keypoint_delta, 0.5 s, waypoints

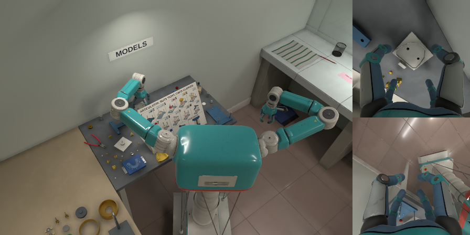R 574 1339 1122, 1 100 0, -86 0 -51, 40, tips 0 -27 123, 26 0 123, 0 26 123, -27 0 123. L -216 1414 1318, 0 100 -1, -63 0 77, 104, tips 0 59 124, 58 0 123, 0 -58 124, -59 0 123. Base. Camera 1474, 1 77 64, 100 -2 0

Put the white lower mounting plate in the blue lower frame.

R500500500504500502496500498i500500500m500500500r500500500 L493551501496499505501501498t500500500i500500500m500500500r500500501 B500500500
